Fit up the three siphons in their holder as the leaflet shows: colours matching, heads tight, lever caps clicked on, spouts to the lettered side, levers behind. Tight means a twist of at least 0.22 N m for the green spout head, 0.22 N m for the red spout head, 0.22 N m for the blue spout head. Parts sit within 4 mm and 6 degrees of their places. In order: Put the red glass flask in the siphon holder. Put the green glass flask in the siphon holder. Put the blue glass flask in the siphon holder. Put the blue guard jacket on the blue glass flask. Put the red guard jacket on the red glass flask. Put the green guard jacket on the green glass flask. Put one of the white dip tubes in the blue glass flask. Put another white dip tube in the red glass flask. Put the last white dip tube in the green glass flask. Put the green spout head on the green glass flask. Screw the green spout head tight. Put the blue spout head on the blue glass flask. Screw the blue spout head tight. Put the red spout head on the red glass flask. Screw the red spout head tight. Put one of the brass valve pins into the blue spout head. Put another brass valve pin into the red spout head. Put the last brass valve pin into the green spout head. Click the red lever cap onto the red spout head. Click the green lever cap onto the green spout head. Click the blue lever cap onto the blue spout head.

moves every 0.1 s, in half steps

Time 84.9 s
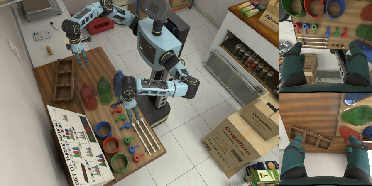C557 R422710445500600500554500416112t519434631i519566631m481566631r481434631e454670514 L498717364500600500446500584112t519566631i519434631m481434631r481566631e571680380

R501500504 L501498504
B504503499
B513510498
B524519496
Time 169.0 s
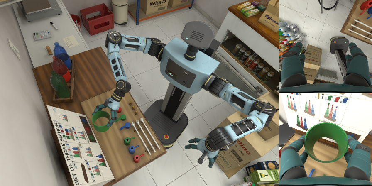C557 R462739361449557435421500562091t519449631i519556631m481553631r481451631e471693469 L588717310500600501422500563112t519566631i519434631m481434631r481566631e652680348

R419430595502538500500
R417430595502538500500
R417432593500538500500e503488558
R413434594500540500500e504490554
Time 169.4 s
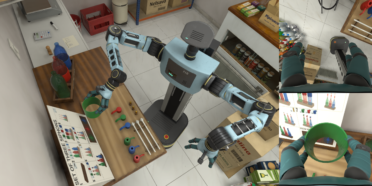C557 R448728377437557447435500576091t519449631i519556631m481553631r481451631e471692480 L588717310500600501422500563112t519566631i519434631m481434631r481566631e652680348

R413436592500540500500e505490548
R410438590502538500500
R409440591502536500500
R404442589500534500500
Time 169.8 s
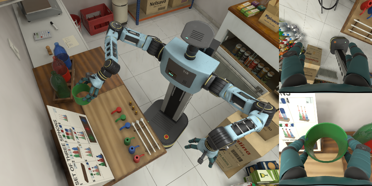C557 R434718391428558461452500588091t519449631i519556631m481553631r481451631e472691489 L588717310500600500422500563112t519566631i519434631m481434631r481566631e652679348

R402444590500532500500
R400448590500530500500
R398452588500528500500
R394458587500526502500e505500519
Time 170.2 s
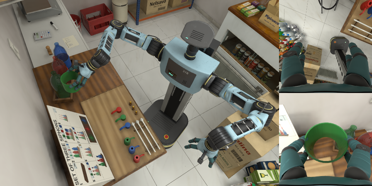C557 R417710405423558473467501594091t519449631i519556631m481553631r481451631e473692494 L587717310500600500422500563112t519566631i519434631m481434631r481566631e652679348

R391462585500522502500
R389470583500520502500
R389478580500518502500
R395490570500514502500
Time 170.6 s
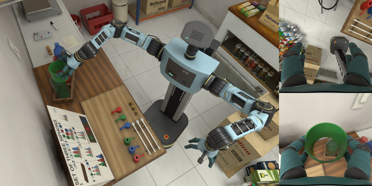C557 R399706418421558481477500597091t519449631i519556631m481553631r481451631e473693497 L587717310500600500422500563112t519566631i519434631m481434631r481566631e652680348

R408498558500512502500
R426502544
R446504530500506502500
R468502519500504502500
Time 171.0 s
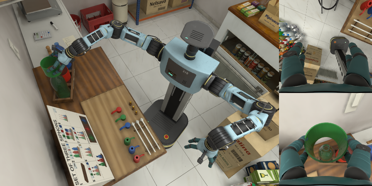C557 R387707425420558485481500598091t519449631i519556631m481553631r481451631e473694496 L587717310500600500422500563112t519566631i519434631m481434631r481566631e652680348

hold
hold
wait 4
R504498499
hold
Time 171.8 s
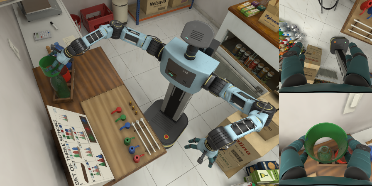C557 R385707426419557486483500598091t519449631i519556631m481553631r481451631e472694495 L587717310500600500422500563112t519566631i519434631m481434631r481566631e652680348

hold
hold
R504524497500500498500
R503552495501500496500
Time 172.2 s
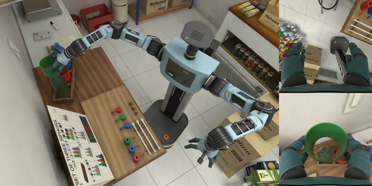C557 R386709425420558486482500598091t519449631i519556631m481553631r481451631e472694495 L587717310500600500422500563112t519566631i519434631m481434631r481566631e652680348

R501582496e496516501
R502598498e497518505
R502598500
R502592502
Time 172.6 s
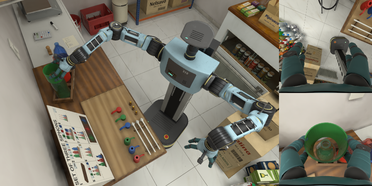C557 R385722425420559486483499599091t519449631i519556631m481553631r481451631e472697496 L587717310500600500422500563112t519566631i519434631m481434631r481566631e652680348

R504584501
R504582501
R504588501
R504596501
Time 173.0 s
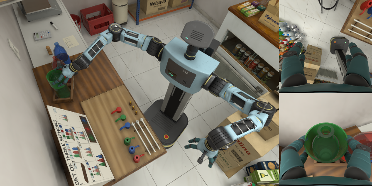C557 R385738425420559486483500599091t519449631i519556631m481553631r481451631e471701497 L587717310500600500422500563112t519566631i519434631m481434631r481566631e652680348

R502604502
R502608502
R502598502
R504582501
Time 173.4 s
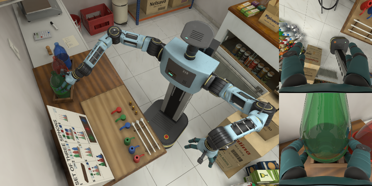C557 R385755425420559486483500598091t519449631i519556631m481553631r481451631e470705495 L587717310500600500422500563112t519566631i519434631m481434631r481566631e652680348

R504560501
R504544501e498504488
hold
R502510502
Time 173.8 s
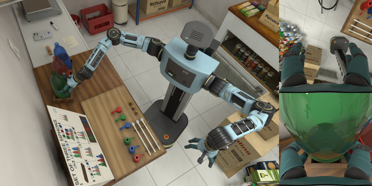C557 R386763425420559486483500598091t519449631i519556631m481553631r481451631e470706494 L587717310500600500422500563112t519566631i519434631m481434631r481566631e652680348

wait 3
Rt500517501i500471501m500471500r500527499
Rt500501500i500501500m500501500r500501500
Rt500498500i500502500m500502500r500498500
Rt500496500i500503500m500504500r500496500
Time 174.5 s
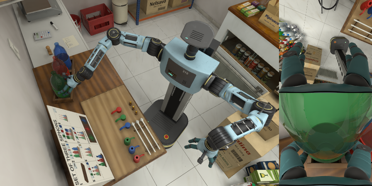C557 R385763425421559486482500598096t519447631i519559631m481556631r481449631e470706493 L587717310500600500422500563112t519566631i519434631m481434631r481566631e652680348

Rt500492500i500506500m500507500r500490500
Rt500492500m500507500r500490500
Rt500496500i500502500m500502500r500494500
Ri500497501
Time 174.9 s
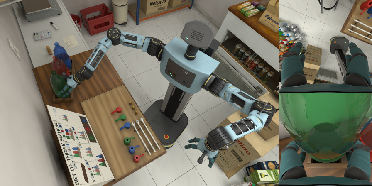C557 R385763425421559486483500598108t519439631i519563631m481561631r481439631e470706493 L587717310500600500422500563112t519566631i519434631m481434631r481566631e652680348

hold
R500500500t500501500
Ri500499500
R504498501
R521496505
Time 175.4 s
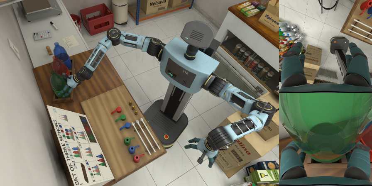C557 R385763425421559486482500598105t519440631i519561631m481560631r481439631e470706493 L587717310500600500422500563112t519566631i519434631m481434631r481566631e652680348

R548492509
R575490513
R598488518500502498500
R614486505499504496500t500513500i500488500m500489500r500512500
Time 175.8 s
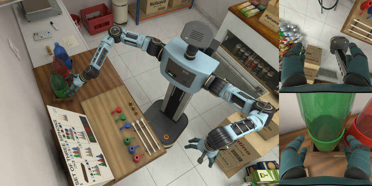C557 R397761427421559486483500599104t519440631i519560631m481560631r481440631e472707500 L587717311500600500422500563112t519566631i519434631m481434631r481566631e652680348

R623486481501510492500
R627490459500516488500t500512500i500489500m500489500r500511500
R629496442502522484500t500512500i500489500m500490500r500511500e483476438
R628502434503526479500t500512500i500489500m500489500r500511500e480466408
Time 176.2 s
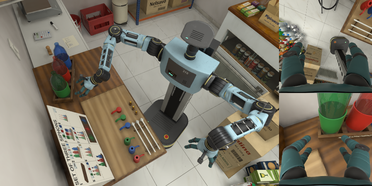C557 R417760420424564493491501600072t519458631i519546631m481546632r481454632e471706499 L587717310500600500422500563112t519566631i519434631m481434631r481566631e652680348

R629504430502530475500t500512500i500489500m500489500r500511500
R627504428502536471500t500512500i500489500m500489500r500511500
R626506426499542466500t500512500i500489500m500489500r500511500
R626508424496546462500t500512500i500488500m500489500r500512500
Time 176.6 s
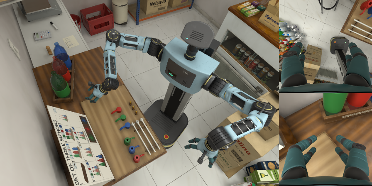C557 R437762409435575507512501599044t519473631i519533632m481533632r481467632e469701482 L587717310500600500422500563112t519566631i519434631m481434631r481566631e652680348

R626510424494550460500t500512500i500488500m500488500r500512500
R624508425490554459500t500505500i500487500m500487500r500513500
R624510425486556458500t500504500i500494500m500492500r500506500
R624510425481558456500i500494499m500493499r500506499e521512412
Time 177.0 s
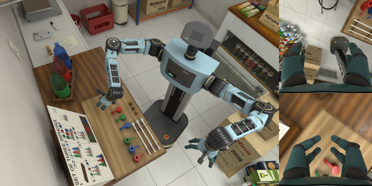C557 R457764397457588518541501591023t519482631i519521632m481521632r481479632e471701464 L588717310500600500422500563112t519566631i519434631m481434631r481566631e652680348

R624512427478556459500t500504499i500495498m500495498r500505498e523510422
R622510427476554461500t500508497i500487496m500488496r500513496e522514432
R622512427475552465500t500502499i500497499m500496499r500503499
R622510427475548469500t500504499i500493498m500492498r500507498
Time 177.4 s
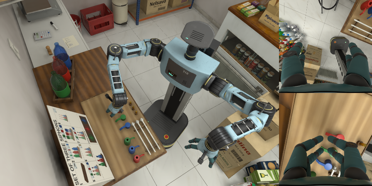C557 R477766384481597516566501575010t519487629i519513629m481513629r481487629e474703452 L588717310500600500422500563112t519566631i519434631m481434631r481566631e652680348

R622512427476544473500t500496502i500504502m500504502r500496502
R623510429478538477500
R623510429479532481500
R617508434481526485500
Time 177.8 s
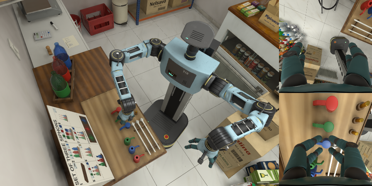C557 R497768372494600507580501560016t519484631i519516631m481516631r481484631e478706443 L588717310500600500422500563112t519566631i519434631m481434631r481566631e652680348

R606506439484522488500
R588502450489518492500
R567502464491512493500
R545500477493508495500
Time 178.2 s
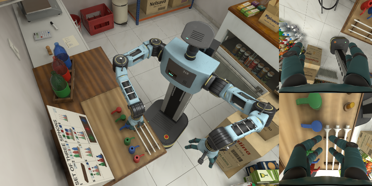C557 R511768364499600501586500552017t519483631i519516631m481517631r481484631e484708436 L588717310500600500422500563112t519566631i519434631m481434631r481566631e652680348

hold
R512498496
hold
hold
hold
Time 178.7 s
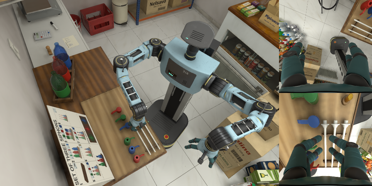C557 R513768363500600500586500551017t519483631i519516631m481517631r481484631e485708434 L588717310500600500422500563112t519566631i519434631m481434631r481566631e652680348

hold
hold
R499500504
R497500507
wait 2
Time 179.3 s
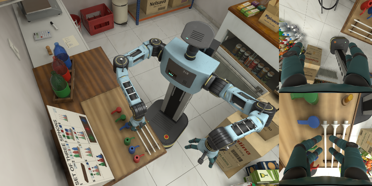C557 R513768363500600500586500551017t519483631i519516631m481517631r481484631e485708435 L588717310500600500422500563112t519566631i519434631m481434631r481566631e652680348

hold
hold
R498516502
R498534502
R499554504
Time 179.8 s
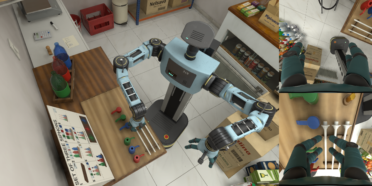C557 R513772363500600500586500551017t519483631i519516631m481517631r481484631e485709434 L588717310500600500422500563112t519566631i519434631m481434631r481566631e652680348

R499562504
R499558504
R501546504t500505500i500495500m500495500r500505500
R501530504
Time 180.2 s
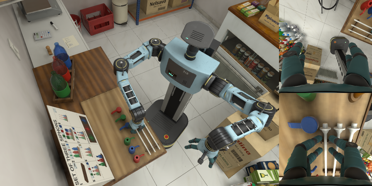C557 R512781363500600500586500551013t519486631i519515631m481515631r481486631e485714434 L588717310500600500422500563112t519566631i519434631m481434631r481566631e652680348

Rt500505500i500495500m500495500r500505500
Rt500505500i500495500m500495500r500505500
Rt500505500i500495500m500495500r500505500
R500500502t500500499i500499500m500495500r500501500
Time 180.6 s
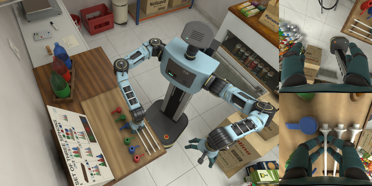C557 R512782363500600500586500551005t519490632i519511632m481511632r481489632e485715434 L588717310500600500422500563112t519566631i519434631m481434631r481566631e652680348

Rt500504498i500495498m500495498r500505498
Rt500508496i500489495m500490495r500511495
Rt500511496i500485493m500486493r500515493
Rt500510496m500486493r500515493
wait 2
R501478504
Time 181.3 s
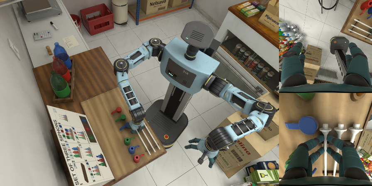C557 R512782363500600500586500551003t519491631i519510631m481509631r481490631e485715434 L588717310500600500422500563112t519566631i519434631m481434631r481566631e652680348

R494454503
R472432502504496501500
R444420504507490505500
R419412510511486506500
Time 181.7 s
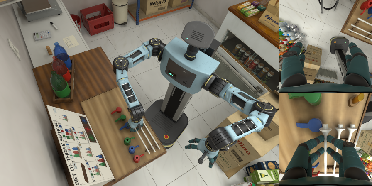C557 R509773363499600501585500552003t519491631i519510631m481509631r481490631e484711435 L588717310500600500422500563112t519566631i519434631m481434631r481566631e652680348

R401406517513484508500
R395404526514482510500
R394402536516480512500
R393404544516478514500
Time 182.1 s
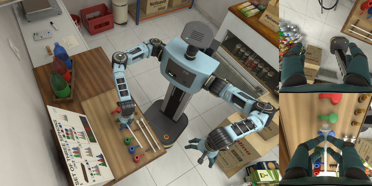C557 R492758366494599508580500561003t519491631i519510631m481509631r481490631e482703438 L588717310500600500422500563112t519566631i519434631m481434631r481566631e652680348

R394406550519476515500
R395408556519472519500
R396412560519470521500e496442529
R398414564522466523500e499434533
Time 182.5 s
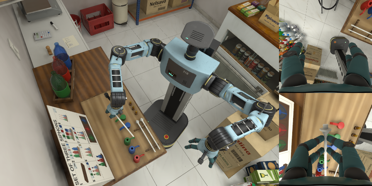C557 R475743375483597516570501572003t519491631i519510631m481509631r481490631e481696443 L588717310500600500422500563112t519566631i519434631m481434631r481566631e652680348

R401416566522466525500e503428536
R403418569520464527500e499436547
R407424569521462529500e498446551
R411428570519462532500e496448557
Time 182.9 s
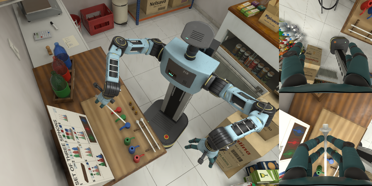C557 R459730385466592521554501584003t519491631i519510631m481509631r481490631e480685450 L588717310500600500422500563112t519566631i519434631m481434631r481566631e652680348

R415432569517462532500e495454563
R419436569515462534500e492462570
R423440568513462534500
R428442570513462534500
